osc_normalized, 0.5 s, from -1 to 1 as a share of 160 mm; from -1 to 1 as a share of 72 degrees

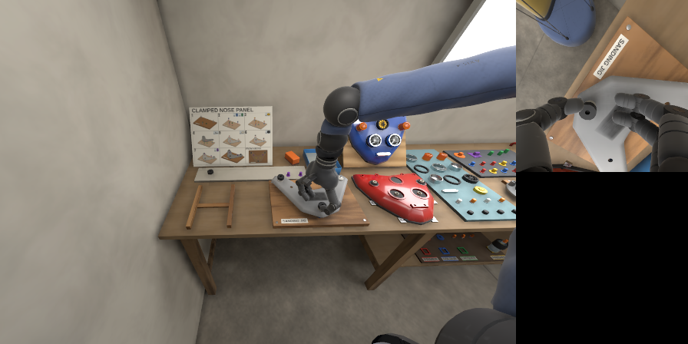R 545 -301 84, -1 0 -100, 91 40 -1, 45, tips 0 -40 163, 15 28 160, -15 27 160. Base. Camera 137 -23 599, 76 -13 -64, -17 -99 -1

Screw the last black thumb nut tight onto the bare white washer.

[0.451, 0.544, 0.010, 0.000, 0.000, 0.000, 0.57, 0.000, 0.004, 0.000, 0.000, 0.000, 0.000, 0.000, 0.000, 0.000, 0.000, 0.000, 0.000]
